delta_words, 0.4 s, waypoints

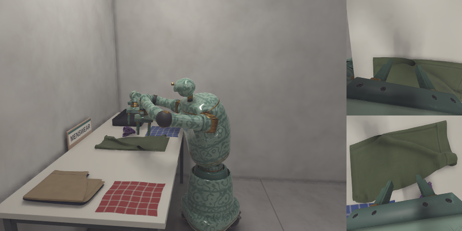R -297 535 1827, -4 88 -47, -100 -1 7, 61. L -194 527 1569, -3 99 -16, -97 1 25, 62. Base. Camera 1436, 0 25 97, 100 0 0

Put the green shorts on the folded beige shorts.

R right 41 down 22 near 7 tipnear 1 cw 2 L left 34 down 27 away 34 tipnear 2 ccw 4 tipleft 1 B500500500
